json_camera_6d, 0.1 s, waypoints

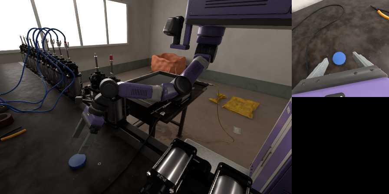R -278 190 561, -49 87 5, -60 -38 70, 95. Camera 527, 4 -89 -45
{"arm": {"position": [-0.278, 0.190, 0.561], "rotation": [-0.633, -0.313, -0.708, -0.599, -0.381, 0.704], "gripper": 0.095}}

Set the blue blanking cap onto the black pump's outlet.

{"arm": {"position": [-0.279, 0.213, 0.561], "rotation": [-0.631, -0.313, -0.710, -0.603, -0.379, 0.702], "gripper": 0.092}}
